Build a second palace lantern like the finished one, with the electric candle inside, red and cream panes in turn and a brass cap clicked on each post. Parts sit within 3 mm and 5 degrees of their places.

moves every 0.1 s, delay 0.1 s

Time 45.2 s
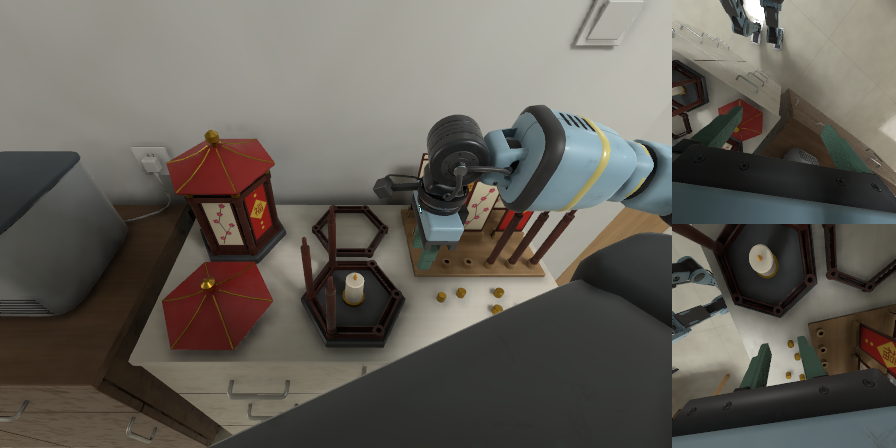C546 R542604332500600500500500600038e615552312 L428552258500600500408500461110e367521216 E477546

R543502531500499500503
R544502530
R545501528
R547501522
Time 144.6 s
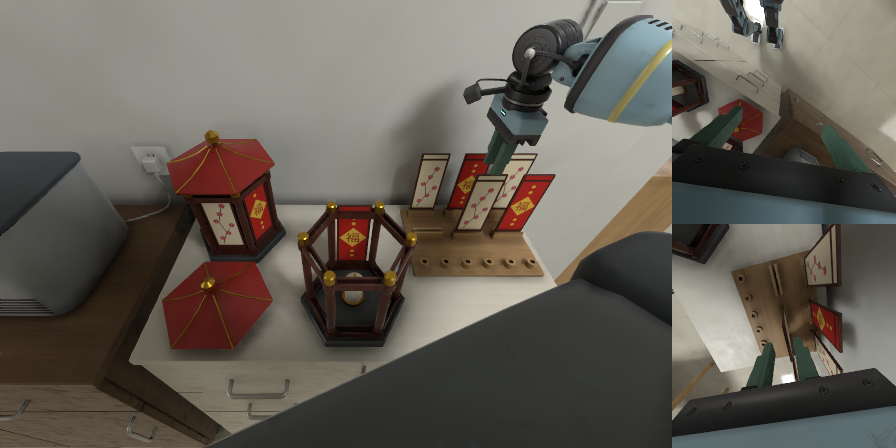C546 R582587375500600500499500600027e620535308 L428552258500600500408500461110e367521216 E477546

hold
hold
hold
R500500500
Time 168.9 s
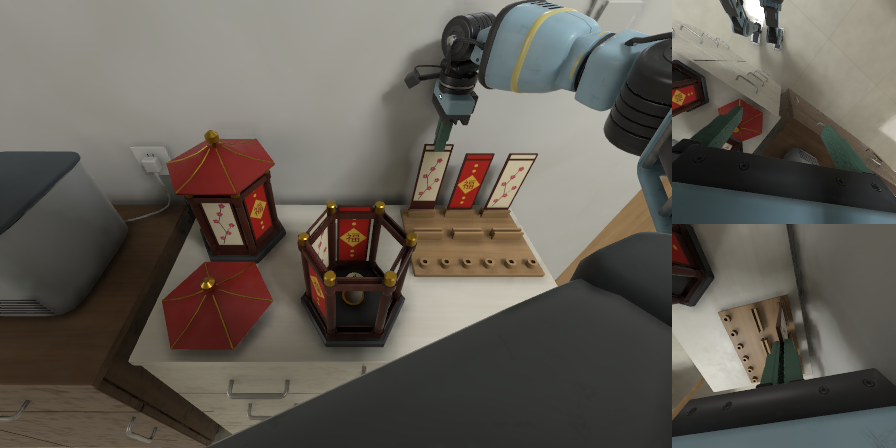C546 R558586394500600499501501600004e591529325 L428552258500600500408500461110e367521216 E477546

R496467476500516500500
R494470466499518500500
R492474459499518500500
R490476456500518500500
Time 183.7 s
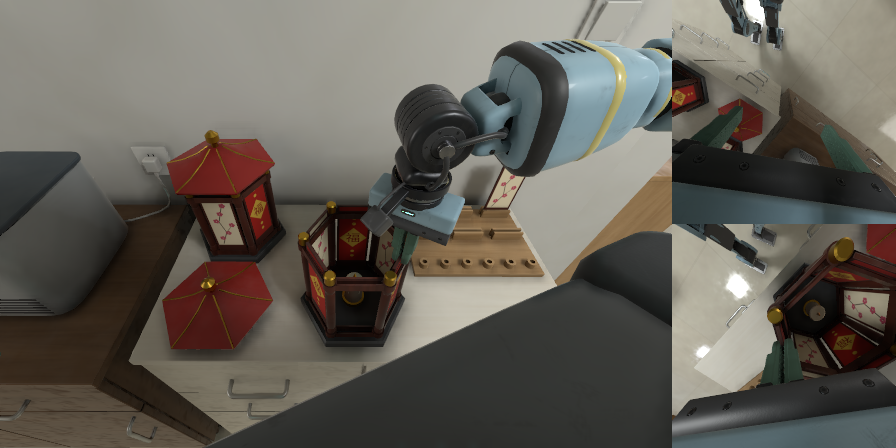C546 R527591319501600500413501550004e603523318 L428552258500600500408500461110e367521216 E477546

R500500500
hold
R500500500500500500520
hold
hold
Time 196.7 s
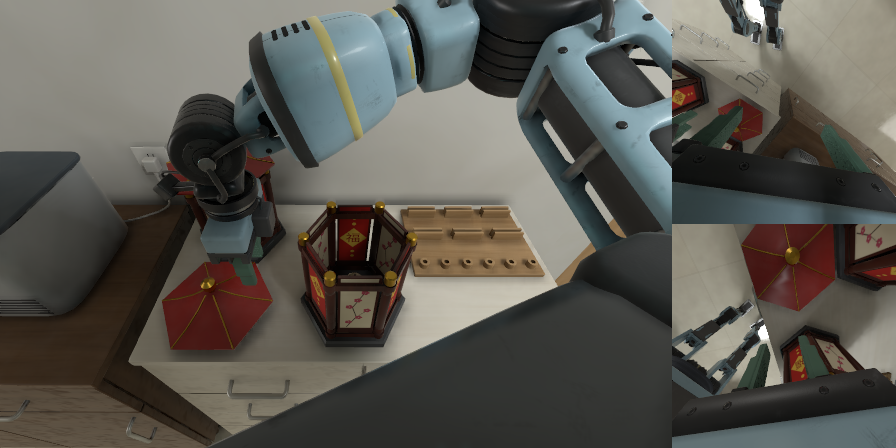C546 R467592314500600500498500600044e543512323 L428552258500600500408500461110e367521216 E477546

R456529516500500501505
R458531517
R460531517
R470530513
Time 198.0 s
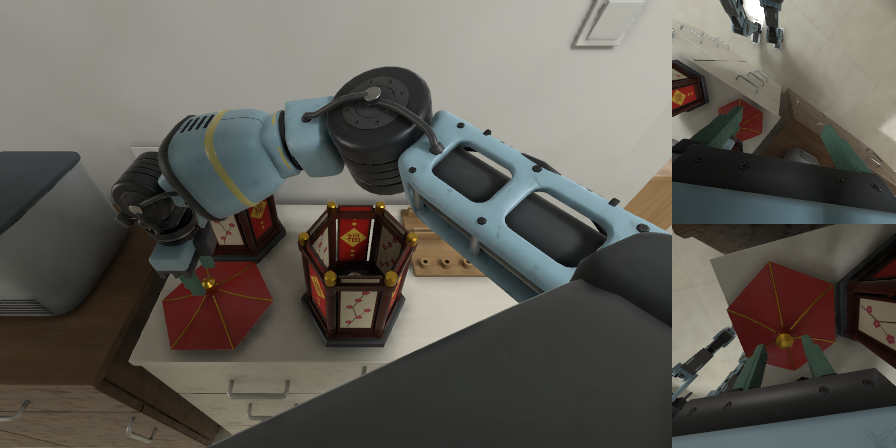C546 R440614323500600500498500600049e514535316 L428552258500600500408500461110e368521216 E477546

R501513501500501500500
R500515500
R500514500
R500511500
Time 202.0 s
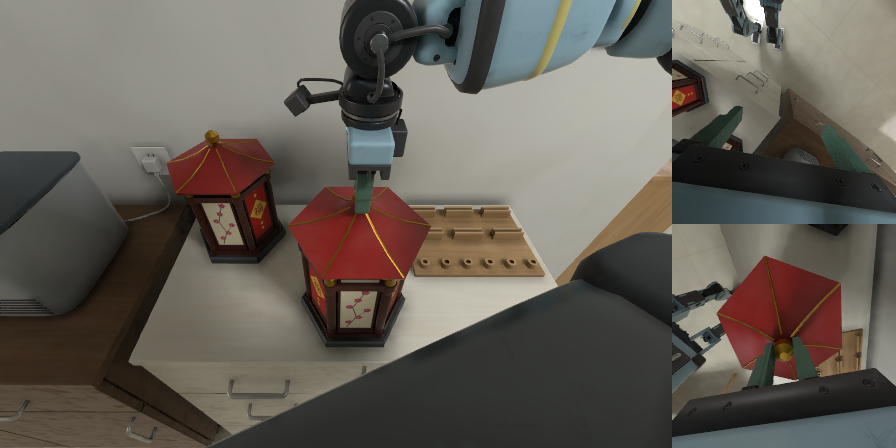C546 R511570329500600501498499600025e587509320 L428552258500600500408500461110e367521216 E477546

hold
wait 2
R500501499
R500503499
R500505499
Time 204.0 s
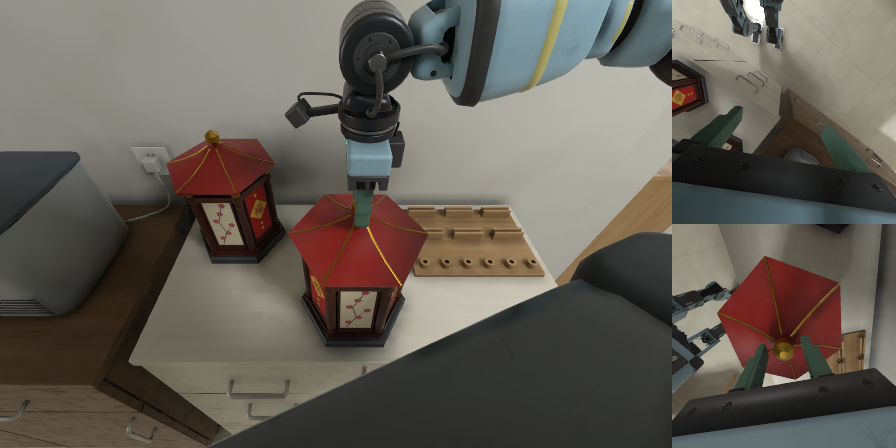C546 R511572328500600501499499600046e587510320 L428552258500600500408500461110e367521216 E477546

R515464496500500500512e515486487
R527472493
R538483490500500500508
R544490489
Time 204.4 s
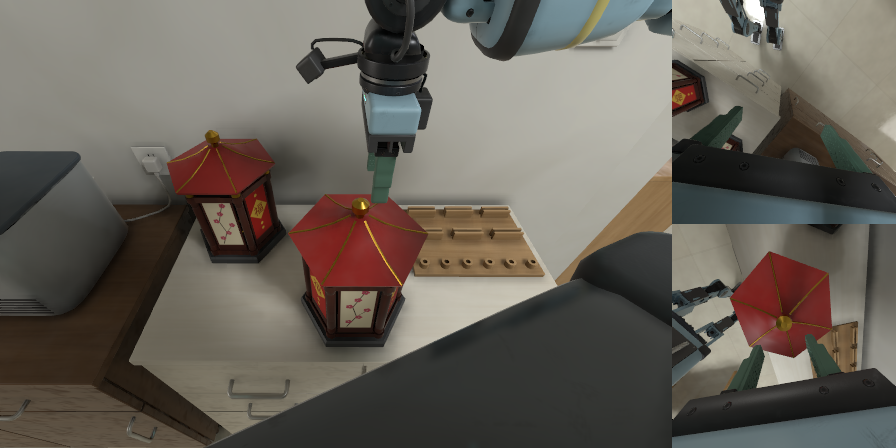C546 R517559327500600501499499600058e594506316 L428552258500600500408500461110e368521216 E477546

R545492489499500500509
R544493488
R542494489500500499505
R535495491
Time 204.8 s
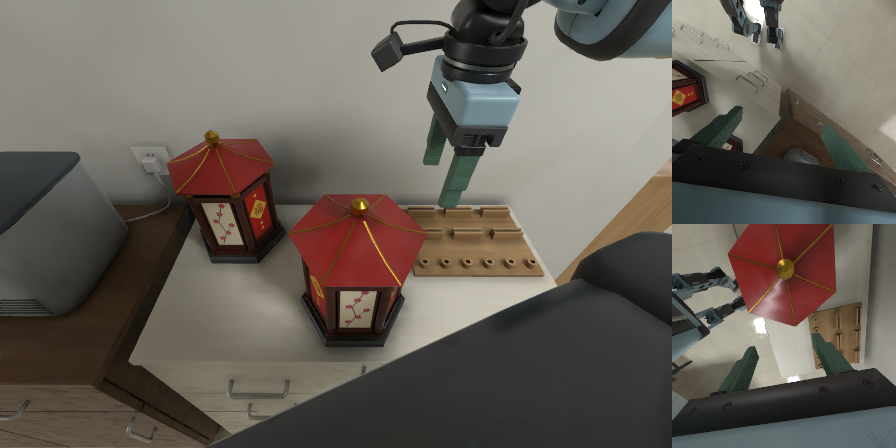C546 R537555322499600500499500600075e612513308 L428552258500600500408500461110e367521216 E477546

R525496493
R513498496
hold
hold
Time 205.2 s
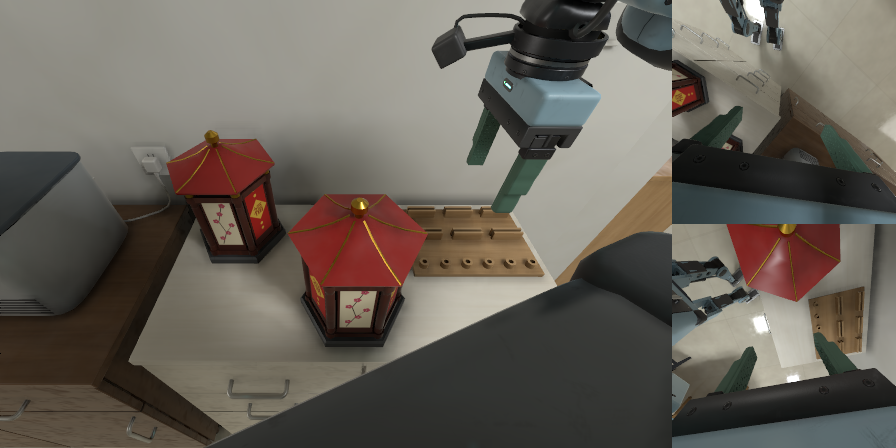C546 R548553319500600501499499600080e621518302 L428552258500600500408500461110e367521216 E477546

hold
hold
hold
hold
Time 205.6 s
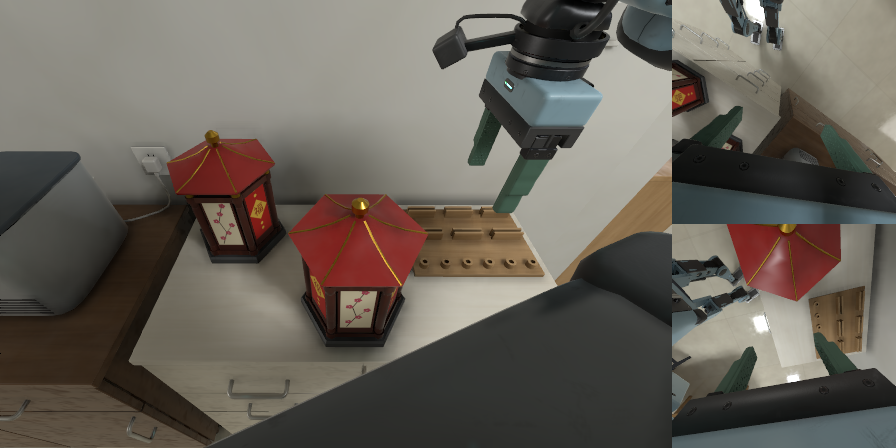C546 R548553319500600501499499600080e621518302 L428552258500600500408500461110e367521216 E477546

hold
hold
hold
hold
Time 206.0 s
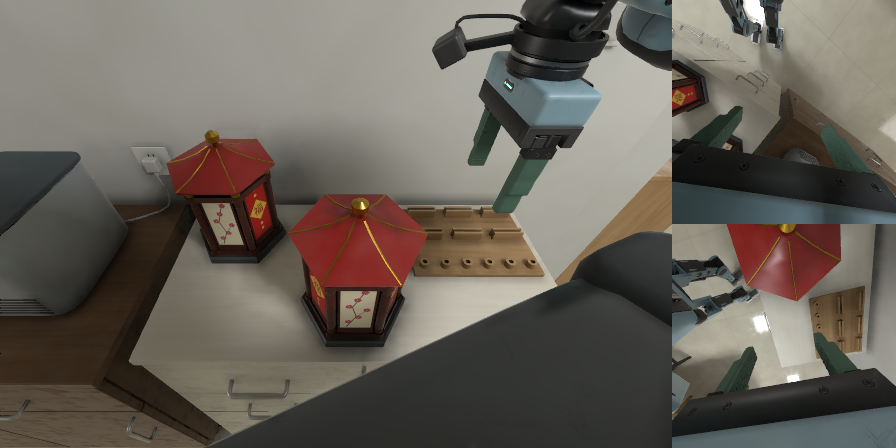C546 R548554319500600501499499600080e621518302 L428552258500600500408500461110e367521216 E477546

hold
hold
hold
hold
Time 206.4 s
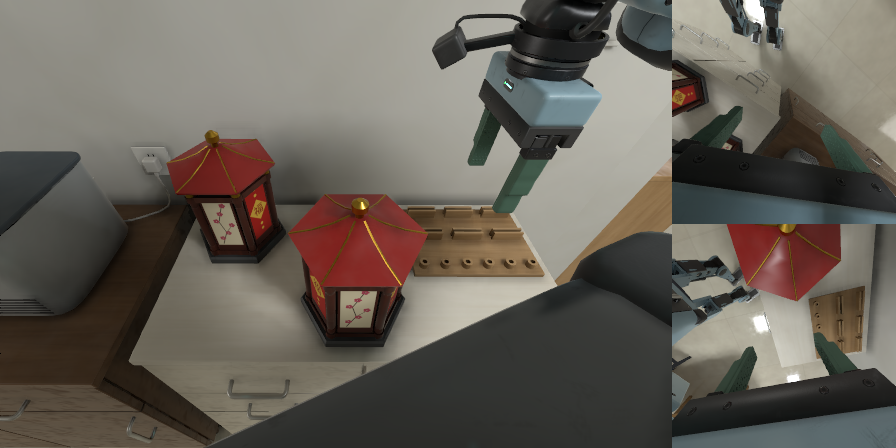C546 R548554319500600501499499600080e621518302 L428552258500600500408500461110e367521216 E477546

done
